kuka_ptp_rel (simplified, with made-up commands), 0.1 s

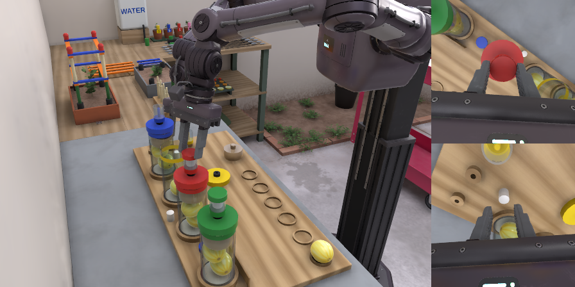R joints 95 39 -122 83 -46 8 86, 577 -203 105, 16 20 -97, -78 63 0, 32. L joints 115 23 -123 80 -71 11 1, 613 189 268, 21 15 -96, 59 -81 0, 39. Torso joints 803. Base. Camera 766 951 727, -24 -84 -49, -96 27 -1

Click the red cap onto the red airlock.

R: PTP_REL {A1 -0.07, A2 -0.16, A3 -0.01, A4 -0.27, A5 0.00, A6 0.13, A7 -0.04}
L: PTP_REL {A1 -0.49, A2 -0.15, A3 -0.14, A4 -0.35, A5 0.34, A6 -0.19, A7 -0.07}
L: GRIP(26.1)
